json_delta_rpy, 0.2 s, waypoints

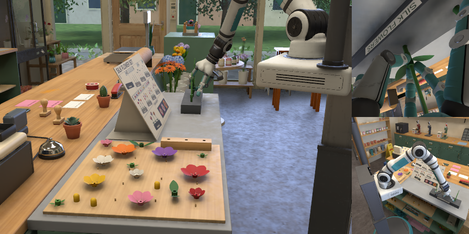R 617 -236 91, 49 18 -85, 79 31 53, 13, tips 0 -13 146, 104 -34 137, 8 12 147, -9 13 147, -98 -32 140. Base. Camera -220 1408 484, 47 -83 -29, -87 -50 1

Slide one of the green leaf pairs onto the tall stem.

{"arm": {"position": {"x": 0.2, "y": 0.1, "z": -0.1}, "rotation": {"roll": 0.0, "pitch": -0.1, "yaw": 0.0}, "grip": 0.09, "thumb": {"thumb_x": 0.0, "thumb_y": -0.8, "thumb_z": -0.2}, "index": {"index_x": 0.3, "index_y": -0.1, "index_z": 0.0}, "middle": {"middle_x": 0.5, "middle_y": 1.0, "middle_z": 0.0}, "ring": {"ring_x": 0.1, "ring_y": 0.9, "ring_z": -0.1}, "little": {"little_x": 0.3, "little_y": 0.1, "little_z": 0.2}}, "base": {"forward": 0.2, "left": 0.7, "turn_left": 0.0}}
